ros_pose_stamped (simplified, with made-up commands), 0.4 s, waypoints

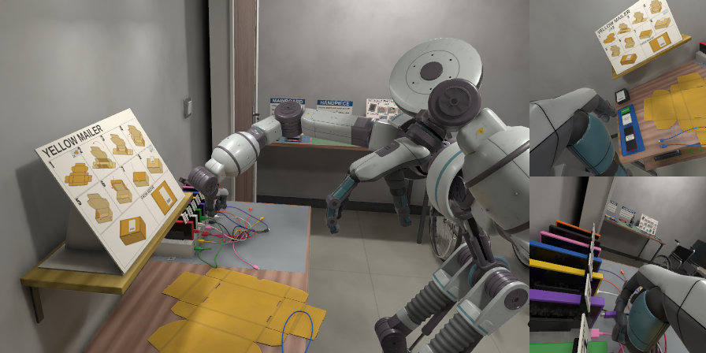R 775 -403 90, 6 -16 -98, -59 -80 10, 0, tips 23 51 132, 30 63 135, 9 56 78. L 458 449 479, 0 0 -100, -100 0 0, 119, tips 21 14 152, 30 -130 154, 6 -130 154. Base. Camera 730 1137 825, -9 -93 -35, -100 9 2
right_pose: {position: {x: 0.7754, y: -0.4027, z: 0.0898}, orientation: {x: 0.948, y: -0.307, z: 0.053, w: 0.069}}
right_gripper: {position: 0.0000}
right_thumb: {thumb_x: 0.0227, thumb_y: 0.0508, thumb_z: 0.1325}
right_index: {index_x: 0.0299, index_y: 0.0633, index_z: 0.1351}
right_middle: {middle_x: 0.0086, middle_y: 0.0559, middle_z: 0.0782}
left_pose: {position: {x: 0.4582, y: 0.4494, z: 0.4786}, orientation: {x: -0.709, y: 0.705, z: 0.001, w: 0.000}}
left_gripper: {position: 0.1190}
left_thumb: {thumb_x: 0.0214, thumb_y: 0.0135, thumb_z: 0.1519}
left_index: {index_x: 0.0299, index_y: -0.1296, index_z: 0.1536}
left_middle: {middle_x: 0.0058, middle_y: -0.1301, middle_z: 0.1545}
base: {forward: 0.0000, left: 0.0000, turn_left: 0.000}

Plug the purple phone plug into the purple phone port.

right_pose: {position: {x: 0.7833, y: -0.4031, z: 0.0897}, orientation: {x: 0.941, y: -0.325, z: 0.062, w: 0.073}}
right_thumb: {thumb_x: 0.0252, thumb_y: 0.0616, thumb_z: 0.1264}
right_index: {index_x: 0.0301, index_y: 0.0518, index_z: 0.1280}
right_middle: {middle_x: 0.0087, middle_y: 0.0565, middle_z: 0.0777}
left_pose: {position: {x: 0.4579, y: 0.4490, z: 0.4789}, orientation: {x: -0.707, y: 0.707, z: 0.000, w: 0.000}}
base: {forward: 0.0000, left: -0.0001, turn_left: 0.000}
